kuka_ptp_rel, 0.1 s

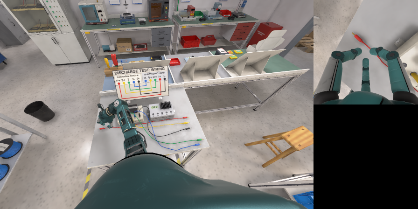R joints -11 31 66 58 -83 97, 558 234 73, 8 34 -94, 5 -94 -34, 24, tips 0 -21 153, 18 10 153, -18 10 153. Torso joints 704. Base. Camera 102 -19 791, 59 -15 -79, -25 -97 0

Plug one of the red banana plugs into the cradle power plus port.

PTP_REL {A1 0.68, A2 -0.26, A3 -1.89, A4 3.23, A5 1.86, A6 -1.07}
